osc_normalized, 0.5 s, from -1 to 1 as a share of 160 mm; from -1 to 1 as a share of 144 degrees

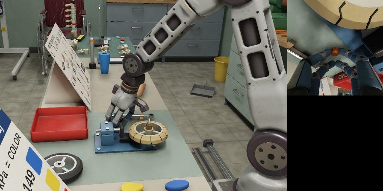R 703 -345 21, 25 -21 -95, 67 74 1, 17, tips 17 -17 145, 18 16 146, -18 7 145, -18 -7 145. Camera 805 630 551, -18 -90 -39, -98 18 4

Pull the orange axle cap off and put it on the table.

[0.000, 0.000, 0.000, 0.000, 0.000, 0.000, 0.50, 0.007, -0.057, 0.013, 0.000, 0.039, 0.007, 0.000, 0.099, 0.014, 0.000, -0.099, 0.014]
